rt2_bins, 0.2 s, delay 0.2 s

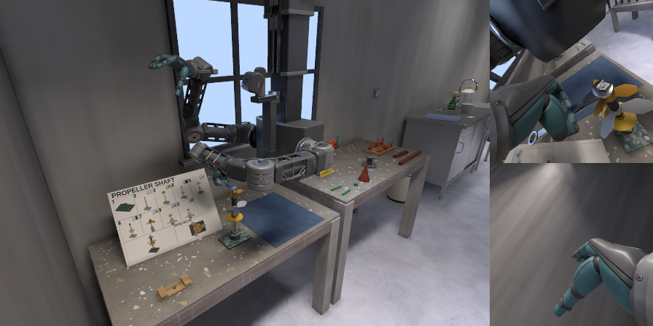R 566 4 786, 71 42 -57, 56 18 81, 96, tips 15 -12 123, 21 106 124, 4 106 125, -13 107 122. L 317 -102 272, -1 -1 -100, 100 4 -1, 4, tips 17 -32 107, 18 -59 109, 6 -43 68, -10 -41 61. Base. Camera 920 897 851, -55 -75 -37, -80 60 -3

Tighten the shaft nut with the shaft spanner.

0 128 128 128 128 128 128 0 128 128 128 128 128 128 128 128 128 128 128 128 119 130 128 128 128 100 255 128 128 128 128 128 128 128 128 128 128 128 128 128 128 128
